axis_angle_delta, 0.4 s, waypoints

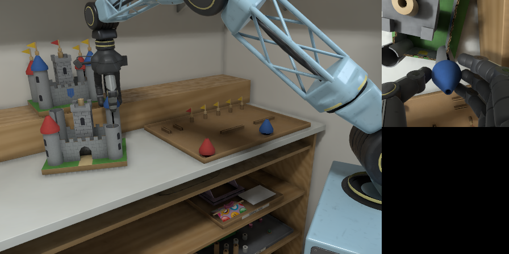R 872 -43 171, 3 -3 -100, 77 -64 5, 49, tips 0 -35 176, 30 29 177, 0 37 179, -30 28 177. Camera 115 728 455, 47 -81 -34, -87 -50 -2

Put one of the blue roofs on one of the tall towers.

position: 0.0 0.0 0.0; gripper: 5.3; thumb: 0.0 -0.2 0.0; index: 0.0 0.2 0.0; middle: 0.0 0.2 0.0; ring: 0.0 0.2 0.0
